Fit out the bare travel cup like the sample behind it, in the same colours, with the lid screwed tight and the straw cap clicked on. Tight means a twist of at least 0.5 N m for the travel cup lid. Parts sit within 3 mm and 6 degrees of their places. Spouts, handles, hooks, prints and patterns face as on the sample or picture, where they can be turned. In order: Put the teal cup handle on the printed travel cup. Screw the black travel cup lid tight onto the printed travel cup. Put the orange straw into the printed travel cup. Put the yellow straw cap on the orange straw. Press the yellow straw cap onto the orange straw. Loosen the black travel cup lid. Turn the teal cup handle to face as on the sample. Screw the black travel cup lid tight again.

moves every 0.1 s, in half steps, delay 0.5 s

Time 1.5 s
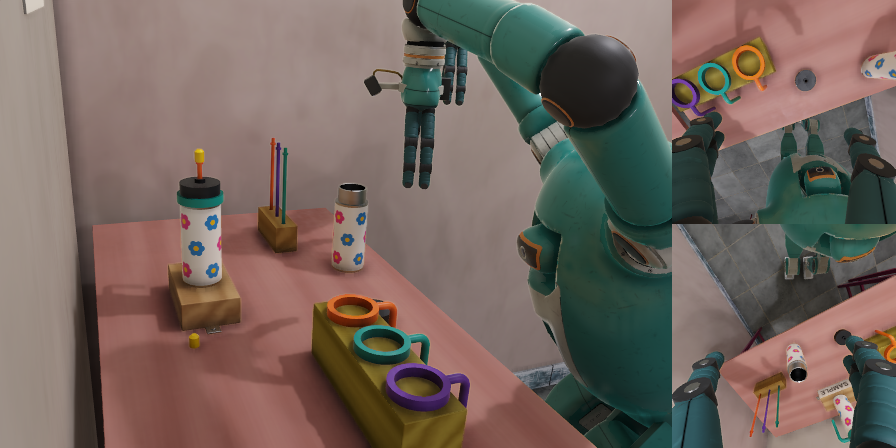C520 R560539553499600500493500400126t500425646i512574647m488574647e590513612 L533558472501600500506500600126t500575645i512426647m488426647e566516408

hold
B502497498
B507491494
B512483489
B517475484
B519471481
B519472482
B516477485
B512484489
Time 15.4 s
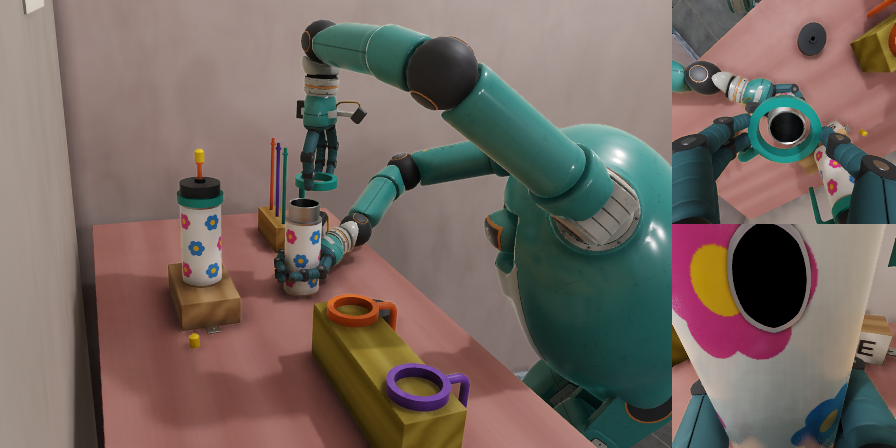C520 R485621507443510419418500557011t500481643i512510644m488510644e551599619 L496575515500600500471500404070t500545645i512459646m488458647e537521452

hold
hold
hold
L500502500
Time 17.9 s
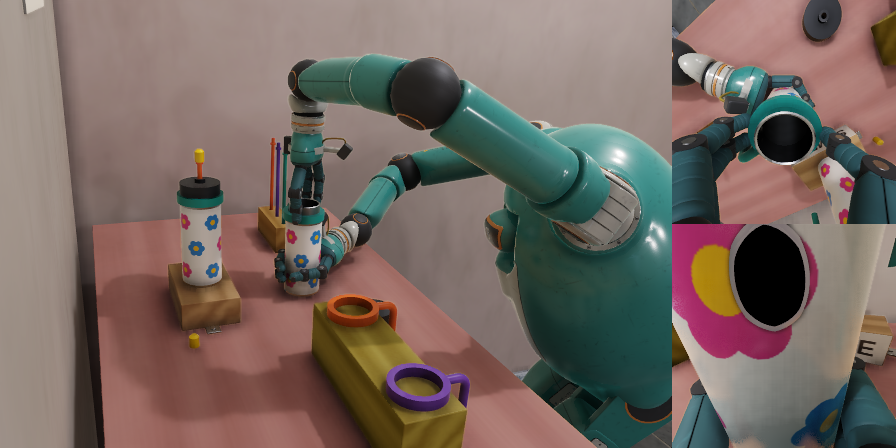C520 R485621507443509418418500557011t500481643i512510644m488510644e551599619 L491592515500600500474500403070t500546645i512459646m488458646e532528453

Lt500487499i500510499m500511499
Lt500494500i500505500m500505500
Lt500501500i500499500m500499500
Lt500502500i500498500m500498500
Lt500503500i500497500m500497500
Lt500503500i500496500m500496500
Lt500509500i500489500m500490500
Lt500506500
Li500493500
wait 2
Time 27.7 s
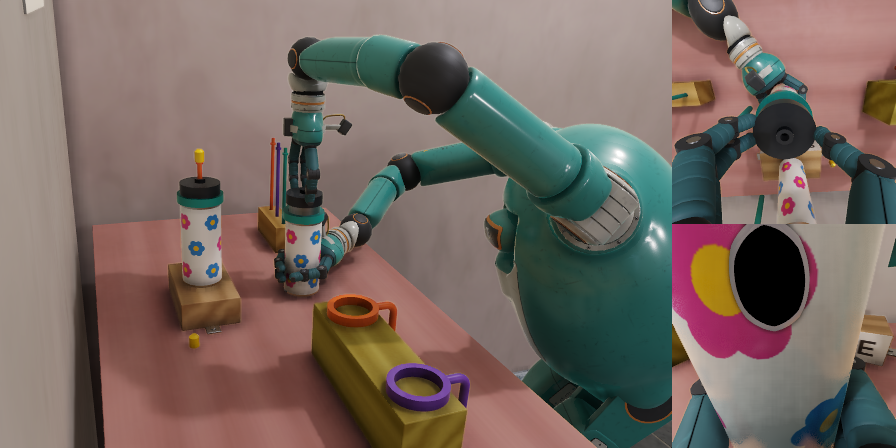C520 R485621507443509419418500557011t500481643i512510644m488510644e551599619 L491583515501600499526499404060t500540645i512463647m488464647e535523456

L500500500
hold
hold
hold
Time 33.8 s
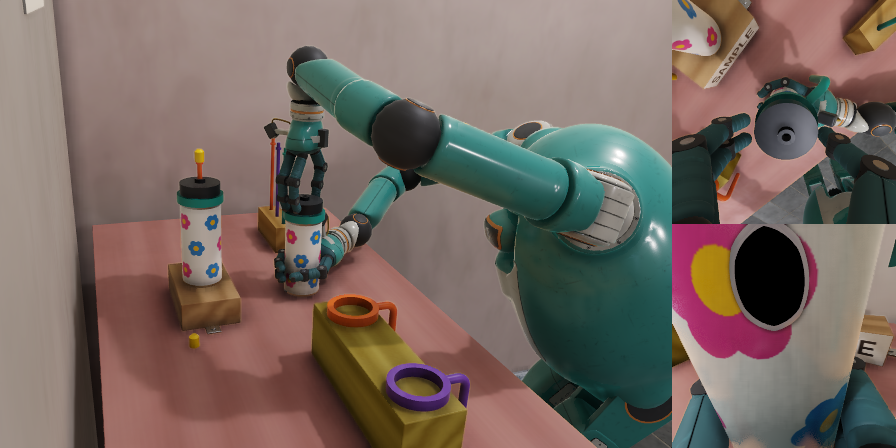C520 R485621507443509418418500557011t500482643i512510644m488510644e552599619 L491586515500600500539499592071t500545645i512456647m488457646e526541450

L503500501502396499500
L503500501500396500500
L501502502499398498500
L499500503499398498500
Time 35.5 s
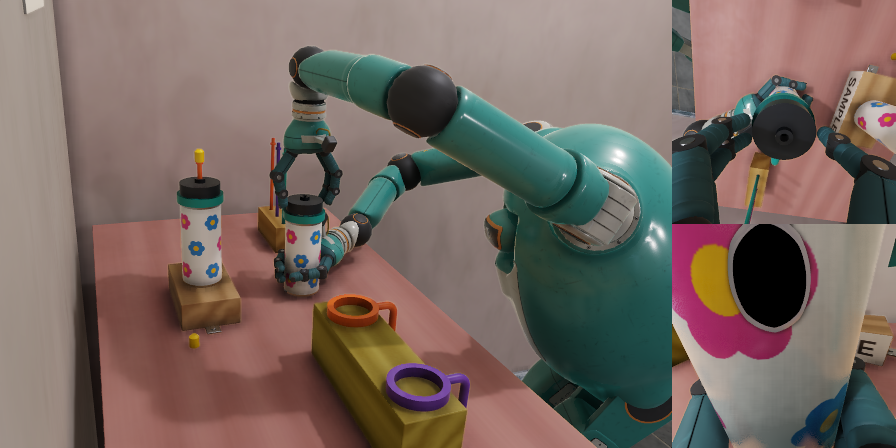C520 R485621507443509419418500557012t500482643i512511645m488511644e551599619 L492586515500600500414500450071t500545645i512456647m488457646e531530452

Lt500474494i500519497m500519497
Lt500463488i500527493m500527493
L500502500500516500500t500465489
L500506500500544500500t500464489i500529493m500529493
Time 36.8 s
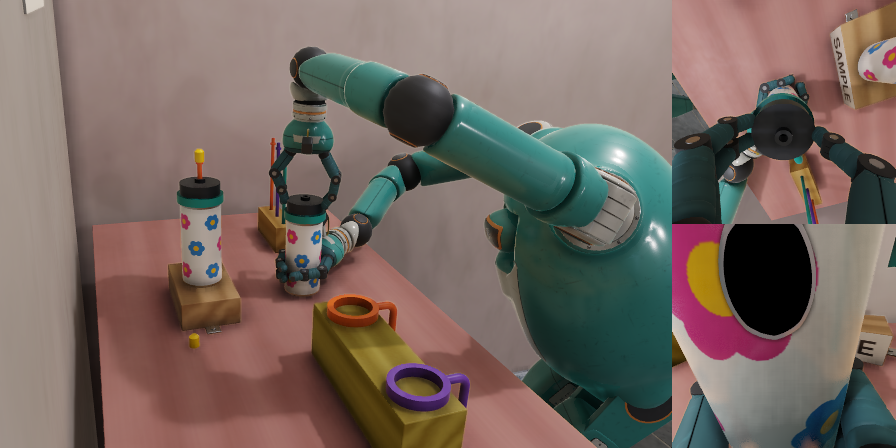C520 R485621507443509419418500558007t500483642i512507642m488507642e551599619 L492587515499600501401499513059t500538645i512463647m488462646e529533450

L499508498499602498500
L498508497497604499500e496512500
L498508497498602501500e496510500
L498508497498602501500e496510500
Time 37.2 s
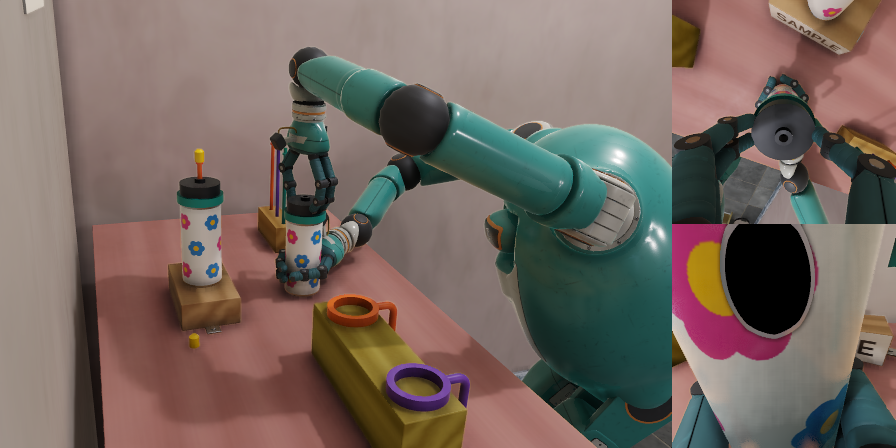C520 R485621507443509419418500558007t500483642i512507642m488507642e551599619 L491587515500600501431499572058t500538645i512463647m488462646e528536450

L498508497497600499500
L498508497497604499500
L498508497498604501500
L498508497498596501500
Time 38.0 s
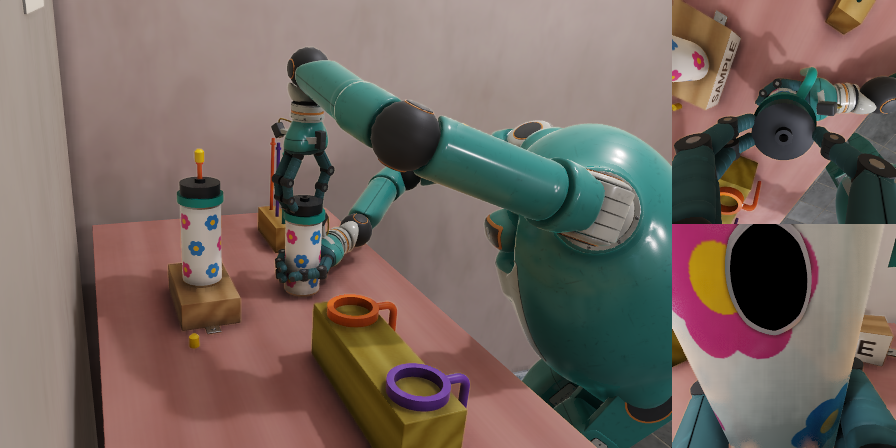C520 R485621507443510419418500558007t500483642i512507642m488507642e551598619 L491587515501600501569499572058t500538645i512463647m488463646e526542450

L497504499499538503500
L497504499498538501500
L497502499498538501500e502498496
L499502498499538503500
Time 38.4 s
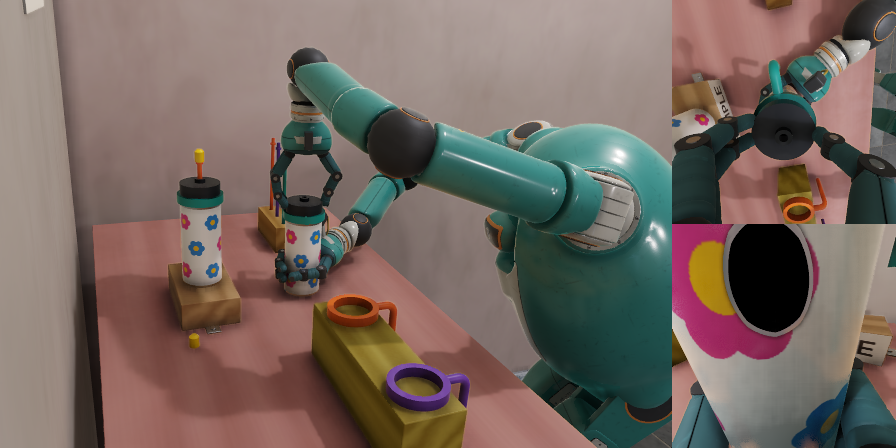C520 R485621507443510419418500558007t500483642i512507642m488508642e551598619 L491587515501600500600499508058t500538645i512463647m488463646e525544451

L499502498501538502500
L497502499501538502500
L497502499501540502500
R500500500500500500500 L500500500500496500500
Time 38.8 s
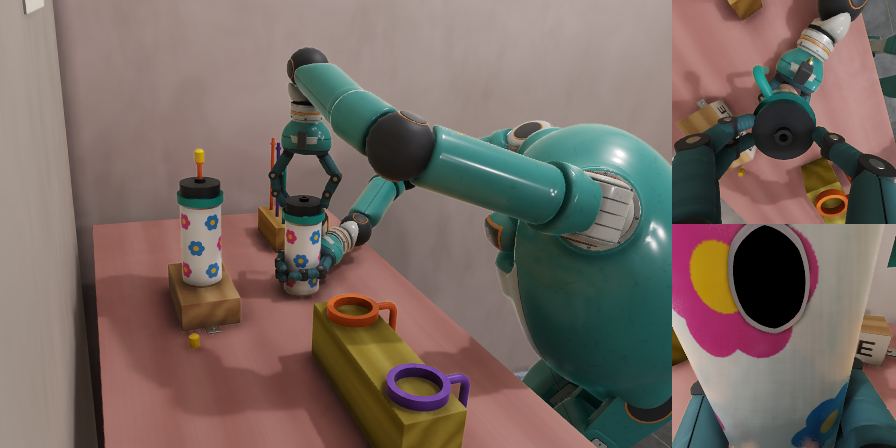C520 R485620507442510419418500558007t500483642i512507642m488508642e551598619 L491587515501600500598499479058t500538645i512463647m488463646e525545451

hold
R500500500500496500500
hold
hold
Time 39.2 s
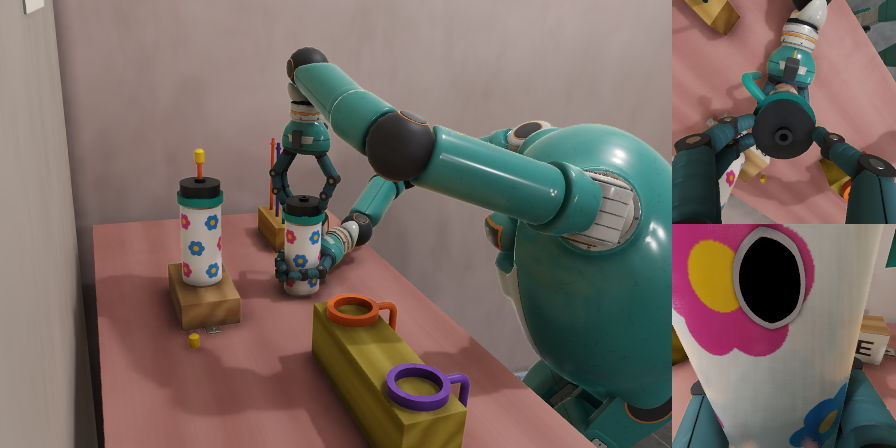C520 R485620508441510420419500559007t500483642i512507642m488508642e551598619 L491587515501600500589499455058t500538645i512463647m488463646e525545451

Rt500521490i500490497m500488496 Lt500471492i500523495m500524495
Rt500508497i500496499m500496499 Lt500489498i500509499m500509499
Rt500499500i500501500m500501500 Lt500501500i500499500m500499500
Rt500499500i500502500m500502500 Lt500502500i500498500m500498500
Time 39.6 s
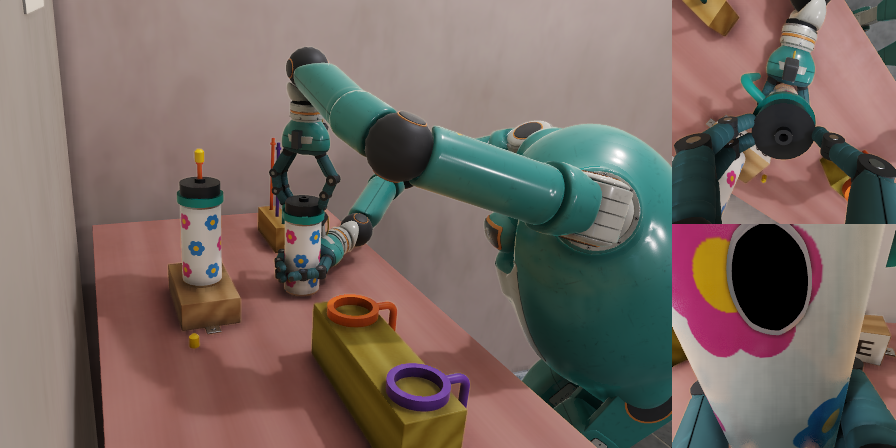C520 R485620507442510419419500558006t500484642i512507642m488507642e551598619 L491587515501600500590499456058t500538645i512463647m488463646e525546451

Rt500499500i500503500m500503500 Lt500503500i500497500m500497500
Rt500499500i500503500m500503500 Lt500503500i500496500m500496500
Rt500488501i500519502m500519502 Lt500506500i500494500m500494500
Rt500474502i500533503m500533503 Lt500504501m500496500
Rt500465501i500541501m500538502 Li500497500
Rt500474501i500529501m500528501
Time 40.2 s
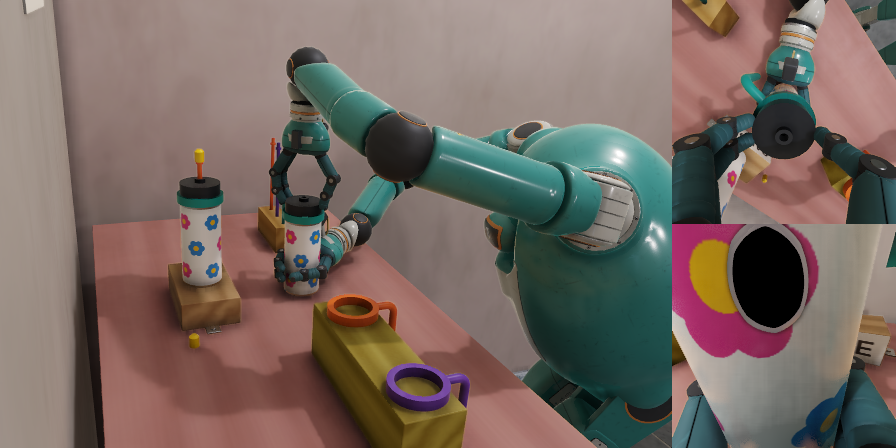C520 R485620508442510419419500558012t500480642i512509643m488509643e551598619 L491587515501600500590499456062t500540645i512461647m488461646e525546451

Rt500489500i500515500m500515500
Rt500499501i500504501
hold
hold
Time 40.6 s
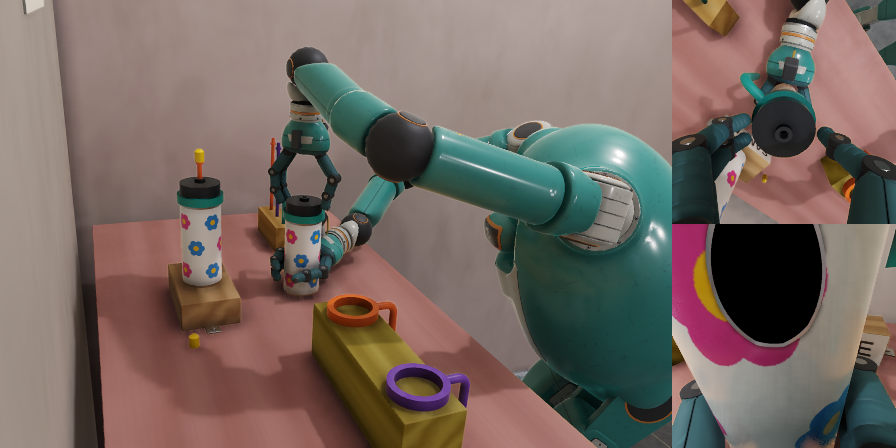C520 R485620508442510419419500558029t500473643i512519644m488519644e551598619 L491587515501600500590499456071t500545645i512457647m488456647e525546451

hold
hold
hold
hold
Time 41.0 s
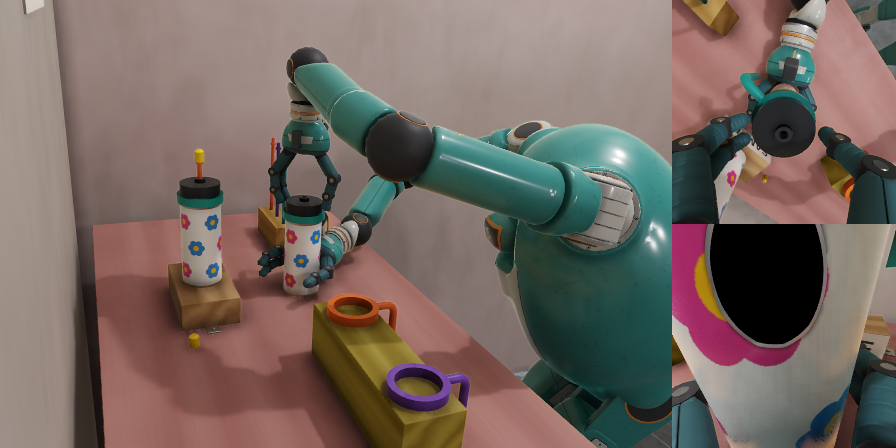C520 R485620508442510419419500558090t500445645i512553647m488553646e551597619 L491587515501600500590499456074t500546646i512455647m488456646e525546451

R501500502 L500498500
R513500518 L500484500
R526502538 L500464500
R542502561 L496442493500496500500e514456508
R555502577 L486430480500492500500t500497500i500503500m500504500e518450503
R564500588 L467442450500488500500t500489500i500511500m500512500e516466488
R564498592498500501500 L448470421500486500500t500488500i500512500m500512500e510490473
R558490594 L448492401500484500500t500489500i500512500m500512500
R552474595t500506500i500497500m500496500 L459498392500482500500t500492500m500506500
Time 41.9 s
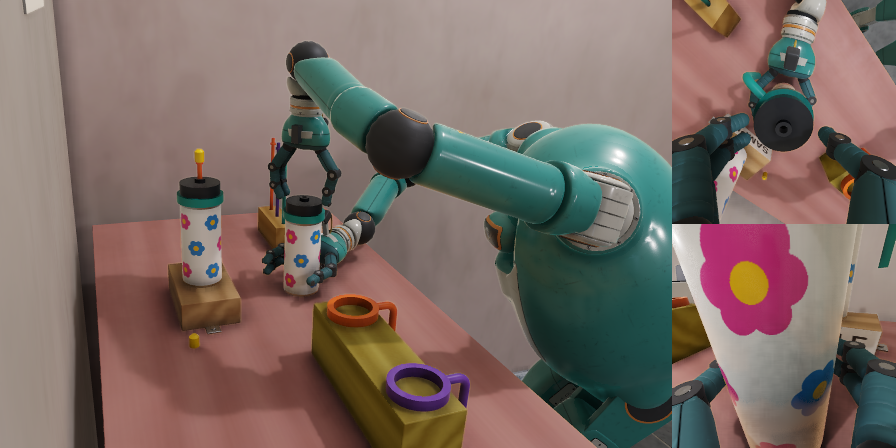C520 R487621510442510419419500559090t500446646i512553647m488553646e553597624 L491584515501600500590499456074t500546646i512455647m488456646e525544452

R535442586500500500500t500515500i500489500m500488500 L469502389498482501500t500492498i500507499m500506499
R517422573t500513500i500489500m500487501 L471514392498482501500t500497500i500503500m500502500
R492410567500502500500i500489500m500487501 L463534406500482500500t500494499i500505499m500505499
R476412567i500488500m500488500 L453560421500482500500t500483495i500513497m500513497
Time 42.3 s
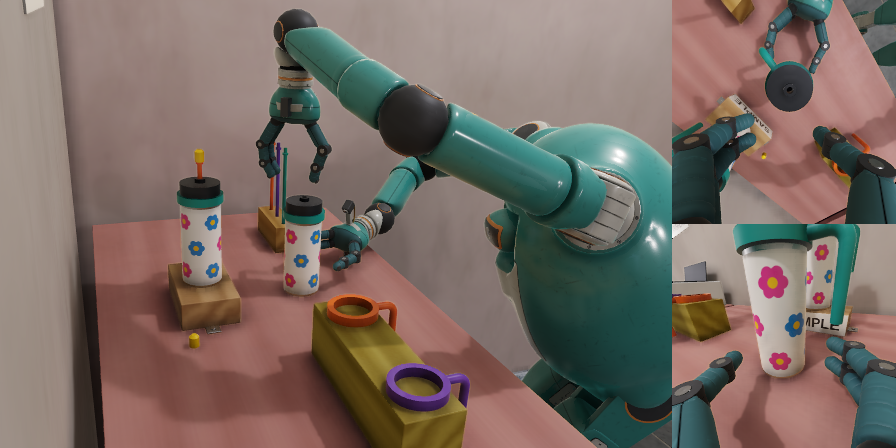C520 R499621528442510419419500559090t500446646i512553647m488553646e568597641 L486572507501600500593499462062t500540646i512460647m488462647e528537450

R466418574497502499500t500502500i500488500m500488500 L446578441498480501500t500498500i500502500m500501500
R461430582497502499500t500505500i500488500m500488500 L444586458498482501500t500503501i500499501m500499501
R456438589500502500500t500512500i500488500m500488500e528502509 L443592473500482500500
R454442593501502502500t500512500i500489500m500494500 L443598477501482502500
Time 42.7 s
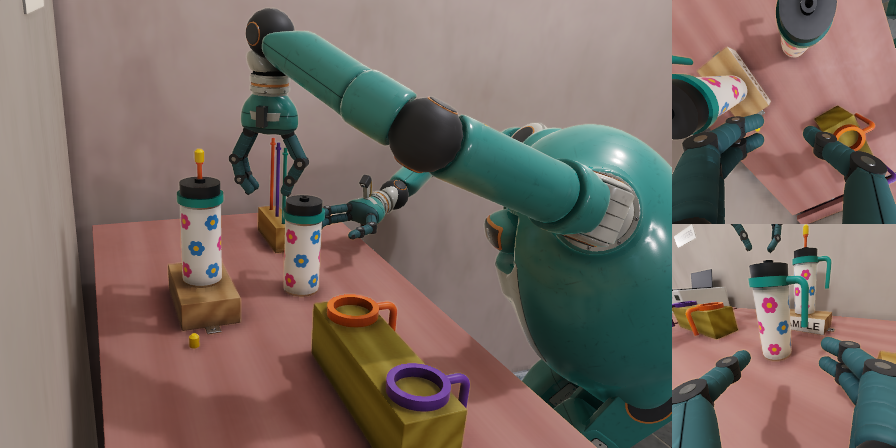C520 R509610549441511420419500559070t500457646i512545647m488544646e586589655 L477572481501600500597499477041t500529645i512471646m488471646e531539437

R450450593499504503500t500512500i500494500m500495500e503516498 L447598480499484503500
R447464592t500503499i500497499m500496499e492524493 L455594482498486501500
R443482590499502498500t500511496i500490497m500489497e478520490 L469574490500488500500
R438498581500502500500t500502499i500498499m500498499 L483554494501492502500
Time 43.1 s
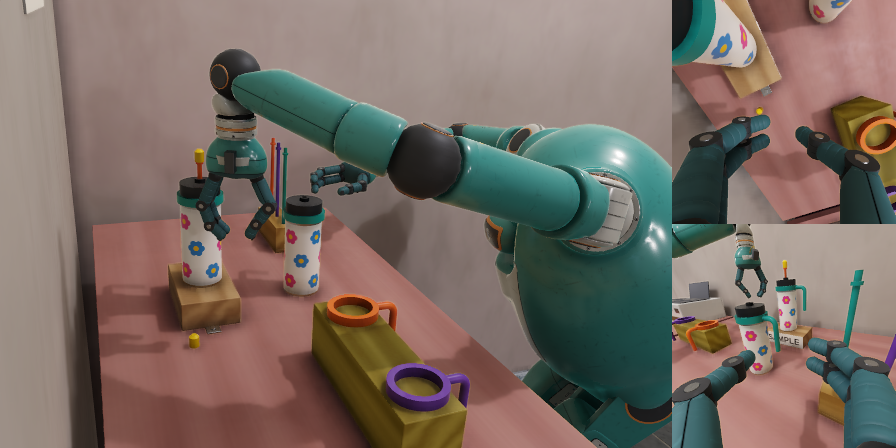C520 R502592565440511421420500560053t500461646i512532647m488530647e595585659 L466588467501600500600499491030t500523644i512476646m488476646e530547434

R442508547t500510498i500493499m500494499 L494530497
R453508511t500498502i500504502m500505502 L497508499
R473506497502502499500t500501500i500499500m500500501
Rt500497502i500504501m500504501
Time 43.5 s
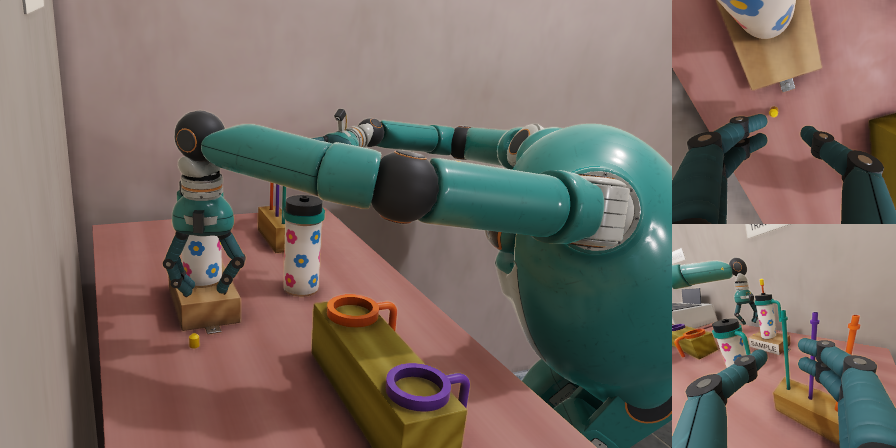C520 R492582586438511422421500562032t500474646i512523647m488522647e596587659 L454609462501600500600499503035t500527645i512474647m488474646e525557440

hold
hold
R483504491 L500522496
R470508483t500504500i500496500m500496500 L498544492499498498500
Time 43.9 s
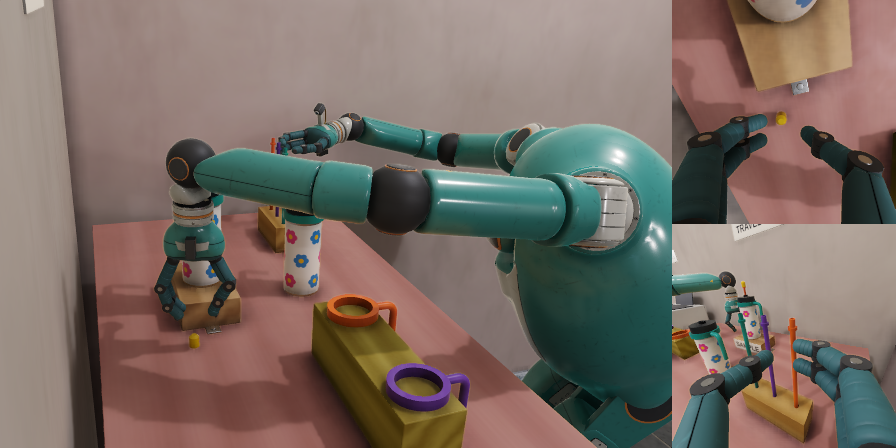C520 R479582597438511422422500562020t500481644i512518646m488517646e587591655 L452617461500600501600500507035t500527645i512474647m488474646e524561441

R471508477t500503499i500498499m500498499 L496548493
R481504479t500506498i500495499m500495499 L499538498t500497500i500504500m500504500
R490500487t500501500i500499500m500499500 L502530499t500496500i500505500
Rt500503499i500498500m500498500 L500524500t500496500i500505500m500504500
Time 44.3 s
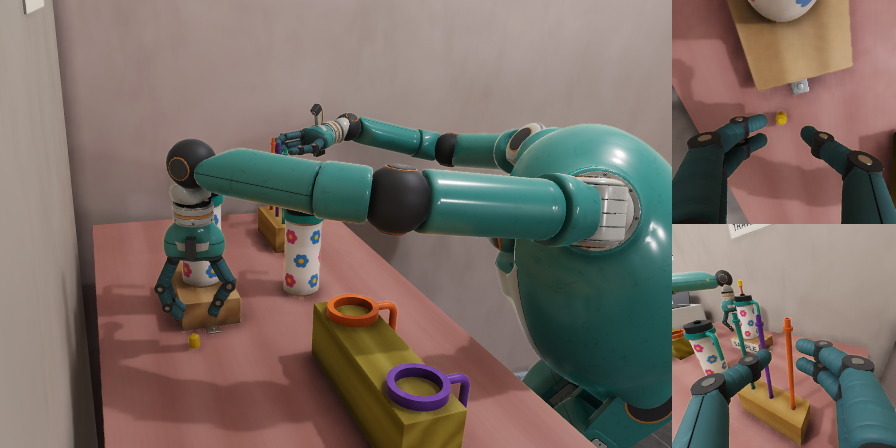C520 R478582597438512423422500563026t500478646i512521646m488520647e587591655 L452617461500600501600500507035t500527645i512474647m488474646e524561441

Rt500500501i500499501 L500514500t500496500i500504500m500504500
Rt500501500i500499500 Lt500498500m500502500
Rt500498501i500501501m500501501 Lt500495499i500504499m500504499
Rt500502499i500498499m500498499 Lt500496500i500505500m500504500
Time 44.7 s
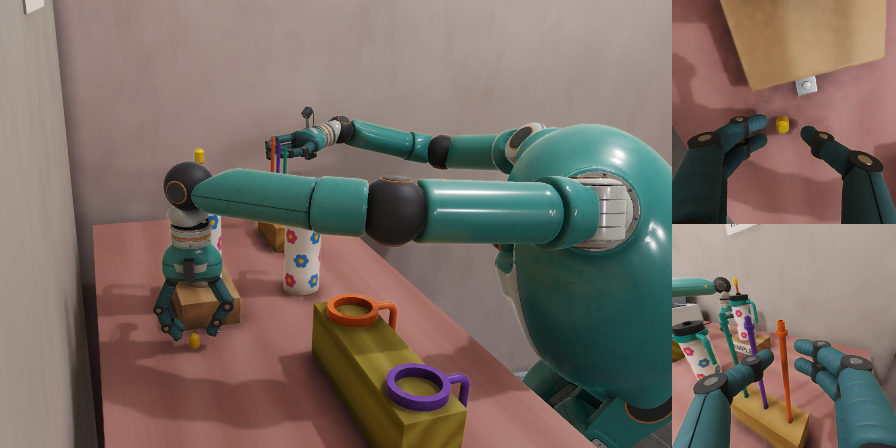C520 R473584593437512423422500563020t500481645i512518646m488518646e581592651 L451626460501600500600499507035t500526645i512475647m488475646e523566441

Rt500502500i500497500m500498500 Li500505500m500504500
Rt500504500i500495500m500495500 Lt500497501m500503501
Rt500503501 Lt500496500i500505500m500504500
Rt500504500i500496500m500496500 Lt500496500i500505500m500504500
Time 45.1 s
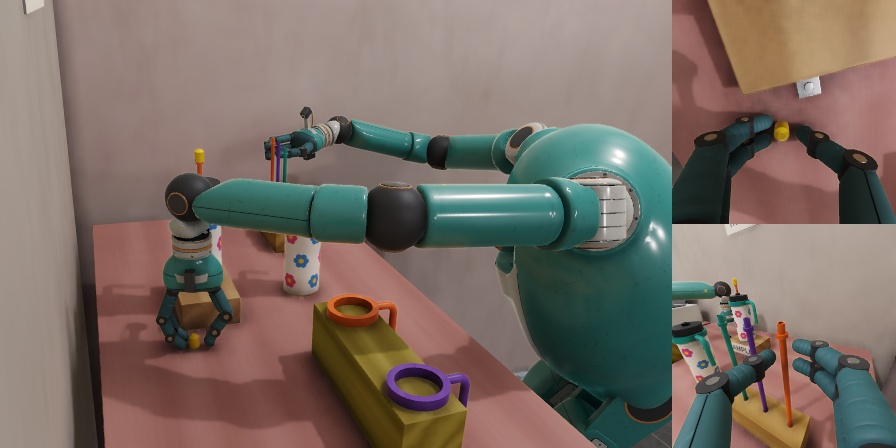C520 R472584592437512423422500563017t500483645i512517646m488516646e580592651 L451629460501600500600499507025t500521645i512480647m488480646e523567441

Rt500504500i500495500m500495500 Lt500495500i500505500m500505500
Rt500505500i500495500 Li500505500m500505500
Rt500504500i500495500m500496500 Lt500501500i500500499m500505500
Rt500501500i500499500m500499500 Li500500499m500505500
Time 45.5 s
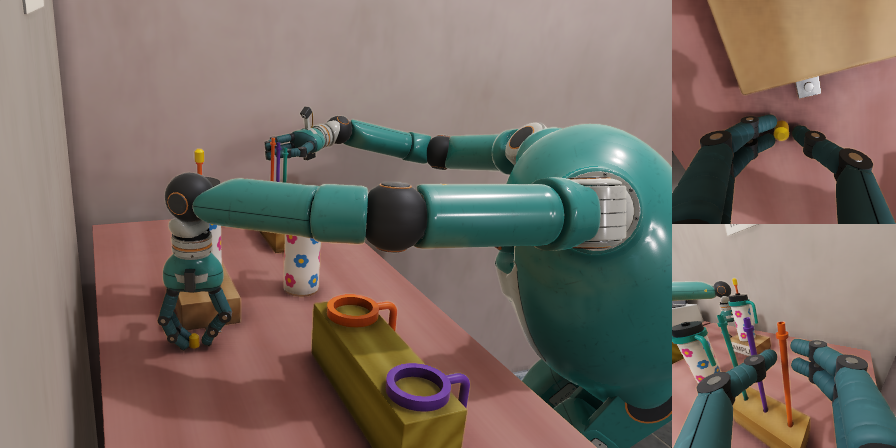C520 R472584592437512423422500563013t500484645i512514646m488515646e580592651 L452629460500600500600500507016t500517645i512485647m488483646e523567441

Rt500503498i500497498m500497498 Lt500496499i500503499m500501500
Rt500506497i500495497m500495498 Lt500491497i500506498m500502498
Rt500509496i500493497m500494497 Lt500492498i500505499m500501499
Li500506498m500503498
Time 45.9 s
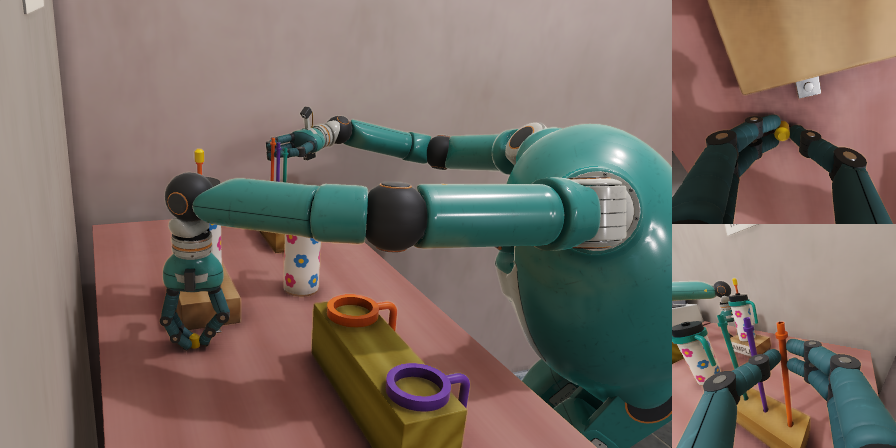C520 R472584592437512423422500563004t500488645i512510647m488510647e580592651 L452629460500600500600500507008t500514646i512488647m488488647e523567441

Rm500494498 Lt500494498m500504498
Li500507498
hold
hold
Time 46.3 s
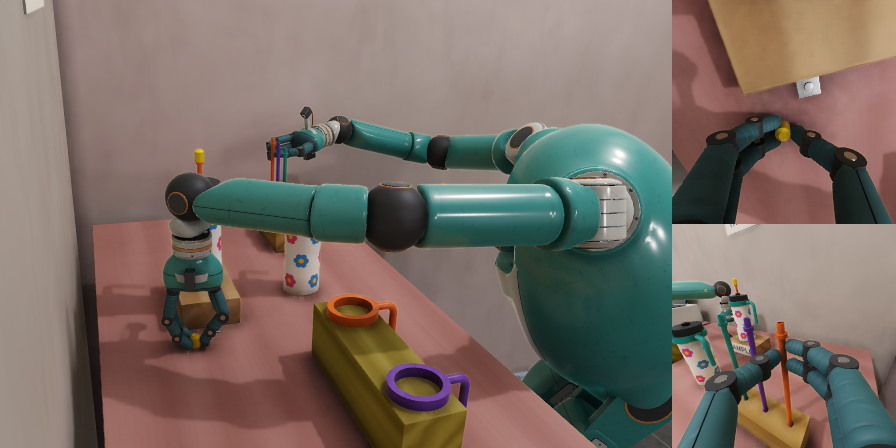C520 R472584592437512423422500563003t500489645i512509647m488509646e580592651 L452629460500600500600500507007t500513645i512489647m488490647e523567441

R500474500 L501482502500496500500
R502442499 L504458502500490500500
R505412497500498500500e492446507 L518432503500474500500
R510398490500496500500e492436507 L535418505500456500500
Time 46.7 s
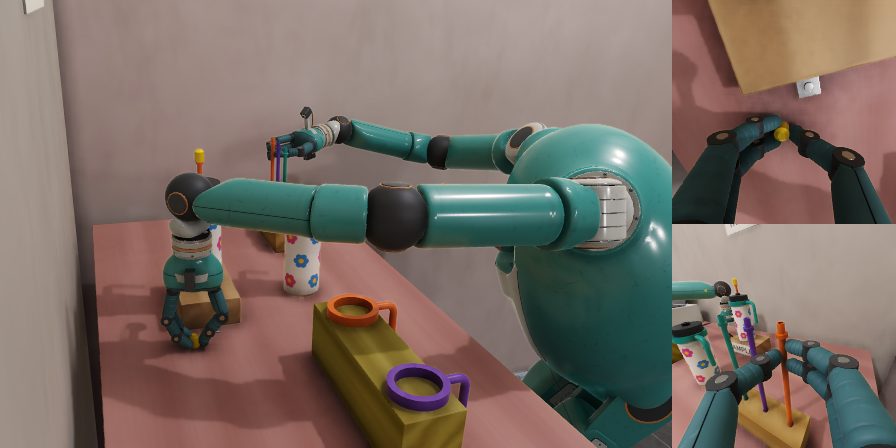C520 R472584592437512423422500563002t500490645i512509647m488509646e580592651 L452629460500600500600500507006t500512645i512489647m488490646e523567441

R527394475500494500500 L554416510500448500500e529442446
R545402458500492500500 L571424515500444500500
R553414444500492500500 L578430515500442500500i500507497m500503499
R555424432500490500500 L578436515500440500500t500493497i500508497m500504499
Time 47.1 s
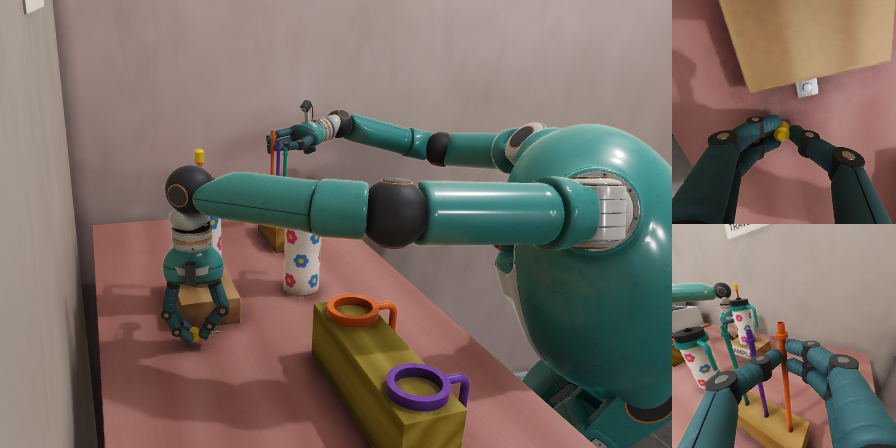C520 R472578592437512423422500563002t500490645i512509647m488509646e580589652 L452625460500600500599500511006t500512645i512489647m488490646e524565441

R548436419500490500500 L576440516501440497500t500492497
R542446407500490500500 L574440517501440497500i500509496m500505498
R536452397498490501500 L573440516501440497500
R530460391500490500500 L573440516502440499500
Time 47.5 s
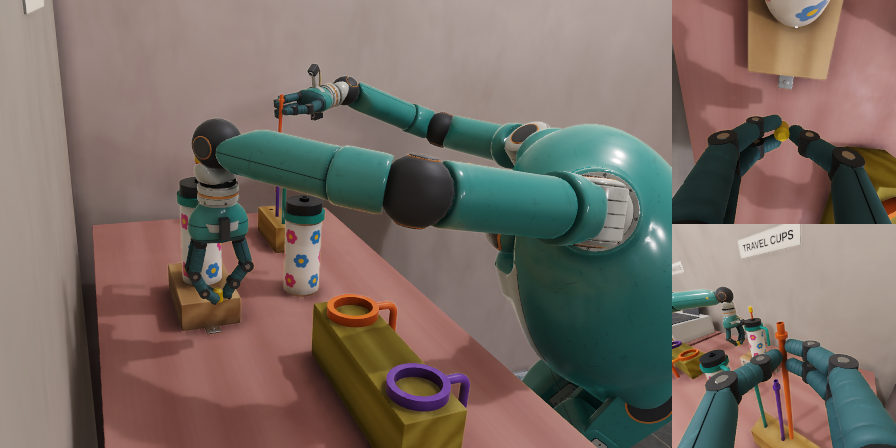C520 R478556587441512421420500560002t500490645i512509647m488509646e579576653 L463607463500600500589500546006t500512645i512489647m488490646e530554430

R524466389500490500500e459460468 L573442516500440500500
R521468387500490500500e451460459 L573440516500440500500
R514472386500490500500e446462450 L574440517501440497500
R503478388500490500500e444462442 L576440516501442497500
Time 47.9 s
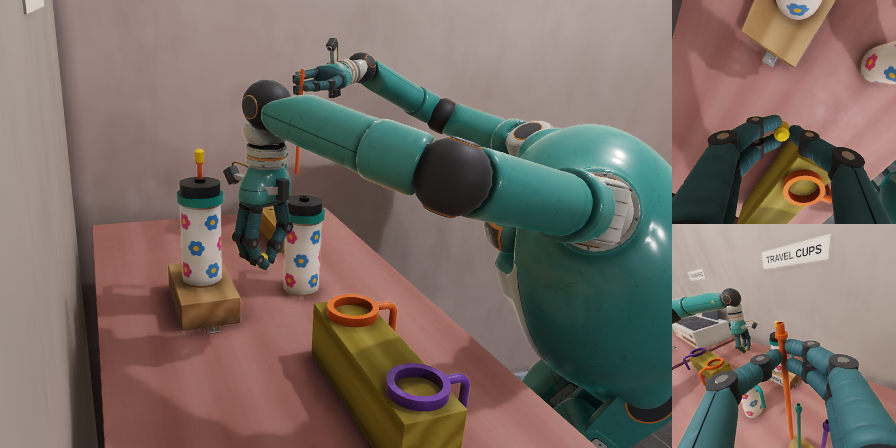C520 R488543572445512417417500555002t500490645i512509647m488509646e578567653 L478595466500600500564500577005t500512645i512489647m488490646e538546420

R489482389500492500500e441468432 L579436517502440499500
R479496399500492500500e442484430 L577438518502440499500
R482514428e461498451 L570434529502442499500
R485534462500496500500 L556440542499446498500
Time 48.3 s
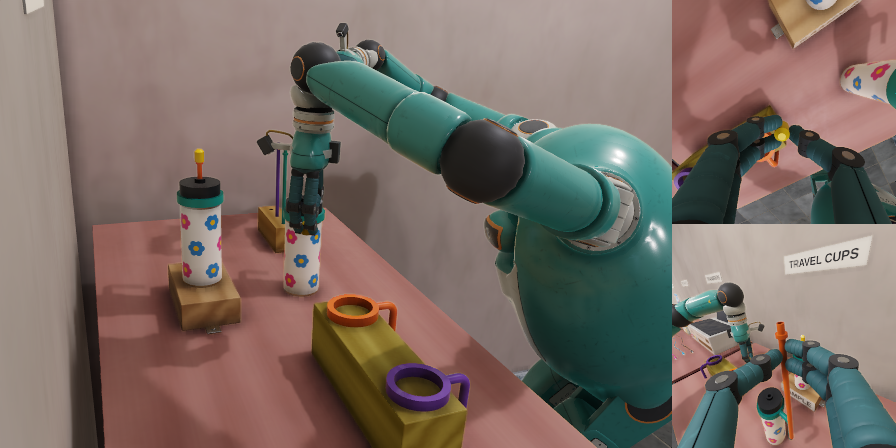C520 R495533545452512413412500548002t500490645i512509647m488509646e568558645 L496580470499600500519500598005t500512646i512490646m488490646e544540415

R496518489 L522456547499458498500
L493482543501472497500
R498502501 L486496524502486499500
L494498506500496500500
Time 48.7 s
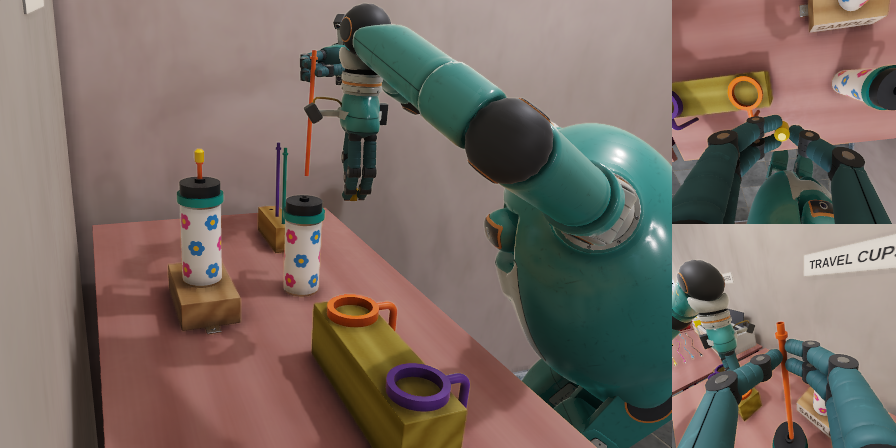C520 R493529521459512410409500542002t500490645i512509647m488509646e556552631 L513567474499600501475499597005t500512646i512490646m488490646e550533414

hold
Lm500503499
R502500503
R504508516
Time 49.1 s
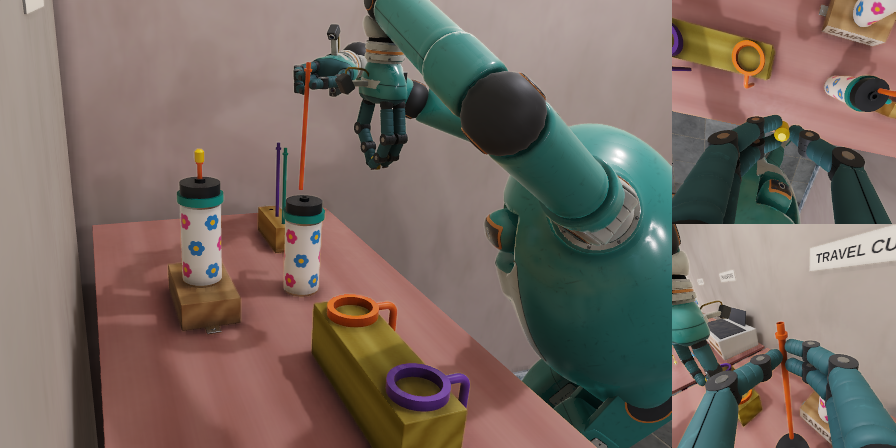C520 R492534516460512409408500540002t500490645i512509647m488509646e552554627 L520558482500600500447500585005t500512646i512490646m488490646e548527420

R508516526499502498500
R506512519
hold
R502500499502498499500
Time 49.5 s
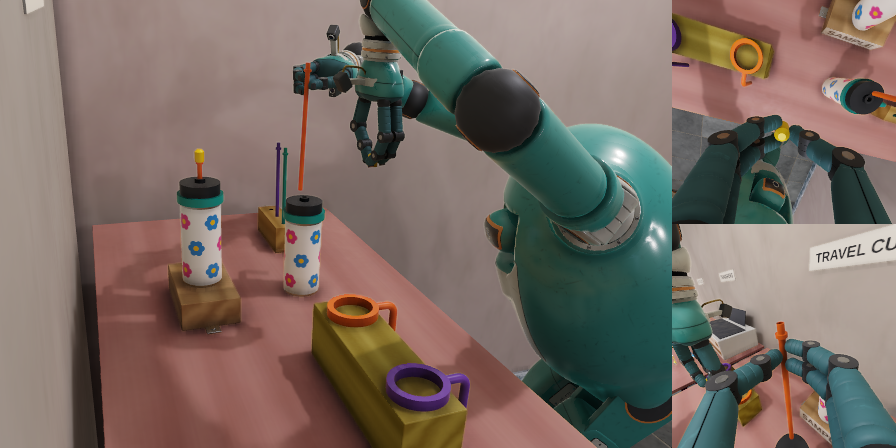C520 R492534516460512409408500540002t500490645i512509647m488509646e552554627 L519557484500600500444500583005t500512646i512490646m488490646e547527421

hold
R500500500500500500500
hold
hold
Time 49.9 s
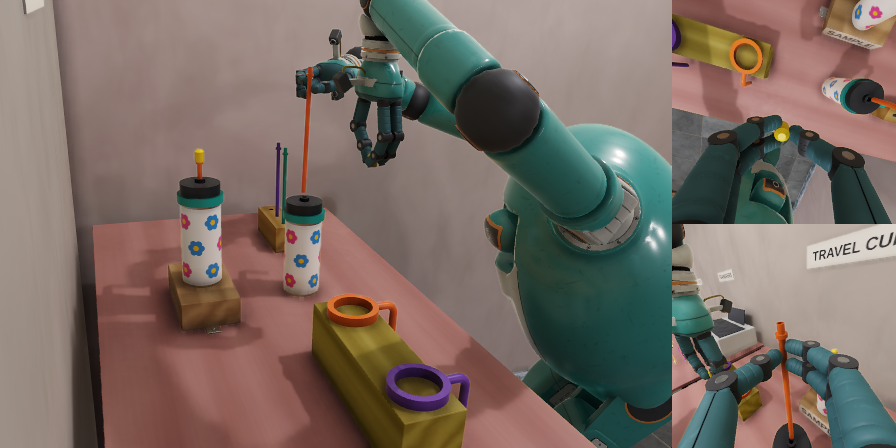C520 R493536520459512409409501541002t500490645i512509647m488509646e555556631 L519557484500600500444500583005t500512645i512490646m488490646e547527421

hold
R500504500
R501510502
R501512502
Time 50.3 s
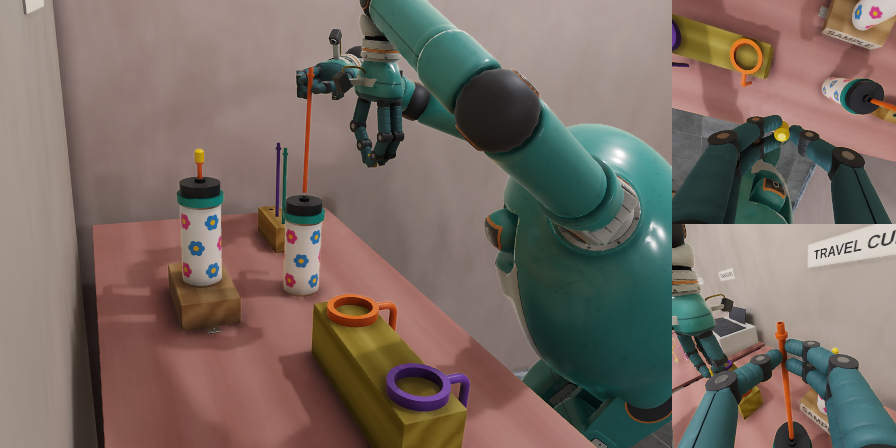C520 R493536520460512409408501540002t500490645i512509647m488509646e555556631 L518557484500600500444500583005t500512645i512490646m488490646e547527421

R500512500
R500512500
R500512500
R500512500
R500512500
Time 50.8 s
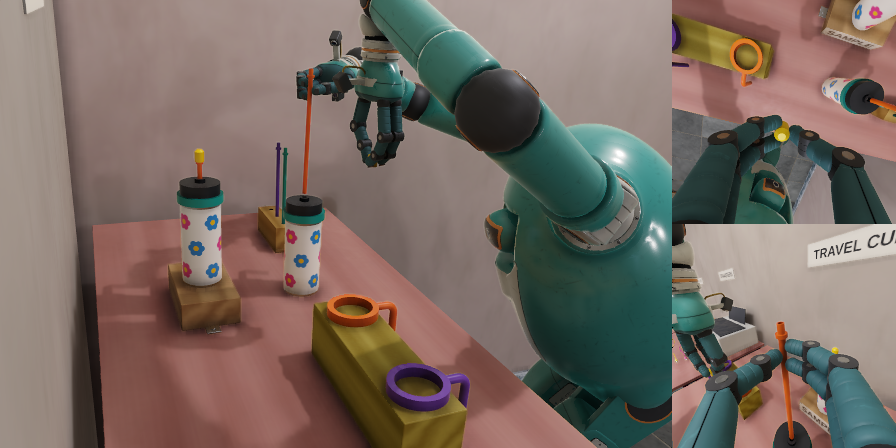C520 R493537520460512409409501540002t500490645i512509647m488509646e555556631 L518557484500600500444500583005t500512645i512490646m488490646e547527421

hold
R499504498
hold
hold
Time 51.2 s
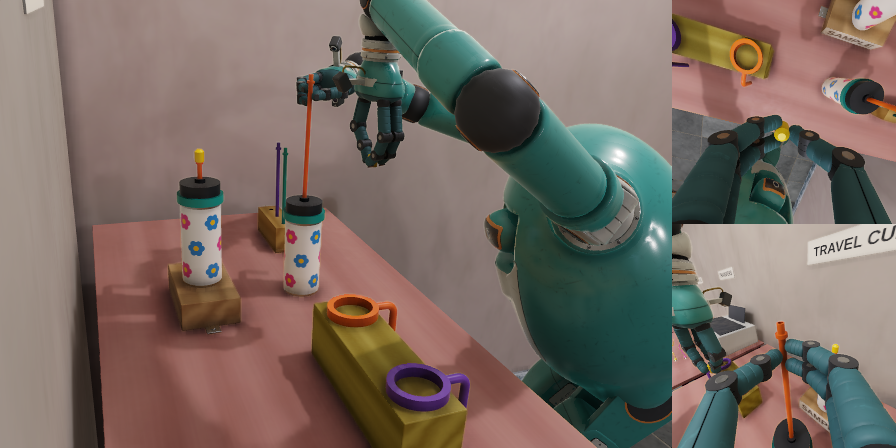C520 R493540520460512409409501540002t500490645i512509647m488509646e555557632 L519557484500600500444500583005t500512645i512490646m488490646e547527421

R498526501
R498552501
R498574501
R498582501
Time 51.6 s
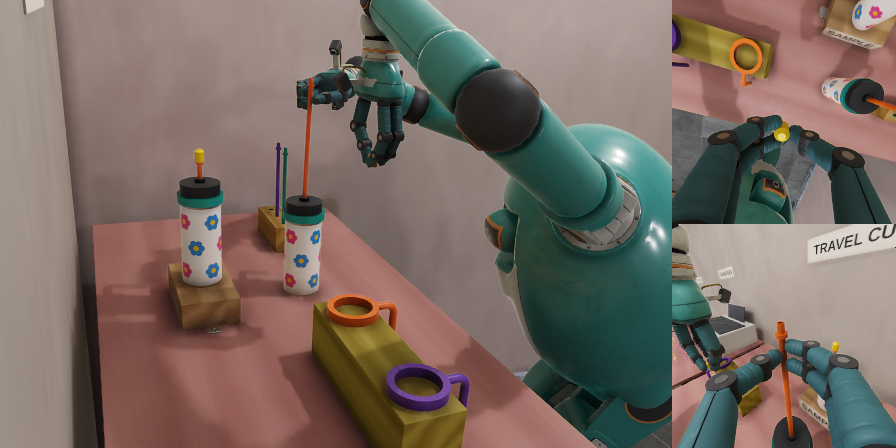C520 R493541520460512409409501540002t500490645i512509647m488509646e555558632 L519557484500600500444500583005t500512645i512490646m488490646e547527421

R496586500e506534510
R497588499e505536509
R498586501500502500500e503544505 Le504496500
R497586502e504550502
